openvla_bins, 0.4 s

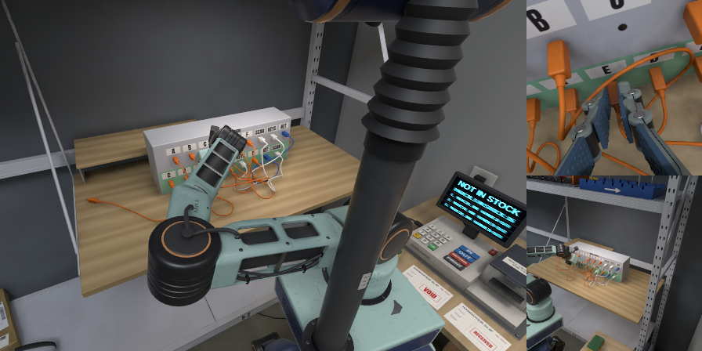R -193 -4 930, -40 26 88, 85 -26 46, 12. Camera 583, 4 -83 -56

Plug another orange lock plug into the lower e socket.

125 125 132 128 128 128 0
